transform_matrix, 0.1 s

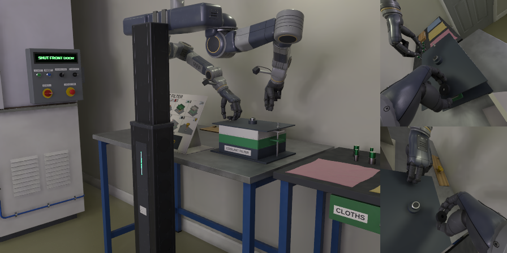R 373 -244 1077, -1 0 -100, 65 76 0, 23, tips 15 26 124, 24 64 126, 6 64 125, -10 43 56, -22 42 51. L 314 -53 1020, -1 1 -100, -11 99 1, 45, tips 15 -17 124, 24 -77 125, 6 -77 125, -10 -40 66, -21 -39 60. Base. Camera -962 -1181 1270, 66 73 -17, 74 -67 -1
right matrix: -0.756 0.655 -0.005 0.373 0.655 0.756 0.002 -0.244 0.005 -0.002 -1.000 1.077; gripper: 0.023; thumb: 0.015 0.026 0.124; index: 0.024 0.064 0.126; middle: 0.006 0.064 0.125; ring: -0.010 0.043 0.056; little: -0.022 0.042 0.051
left matrix: -0.994 -0.108 -0.008 0.314 -0.108 0.994 0.007 -0.053 0.007 0.008 -1.000 1.020; gripper: 0.045; thumb: 0.015 -0.017 0.124; index: 0.024 -0.077 0.125; middle: 0.006 -0.077 0.125; ring: -0.010 -0.040 0.066; little: -0.021 -0.039 0.060
base: 0.000 0.000 0.000

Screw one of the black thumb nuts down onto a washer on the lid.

right matrix: -0.756 0.654 -0.004 0.373 0.654 0.756 0.001 -0.242 0.004 -0.002 -1.000 1.078; gripper: 0.008; thumb: 0.017 0.042 0.120; index: 0.022 0.053 0.123; middle: 0.006 0.061 0.124; ring: -0.011 0.042 0.056; little: -0.021 0.042 0.052
left matrix: -0.935 -0.354 -0.010 0.316 -0.354 0.935 0.004 -0.053 0.008 0.008 -1.000 1.021; middle: 0.006 -0.076 0.125; little: -0.021 -0.040 0.059
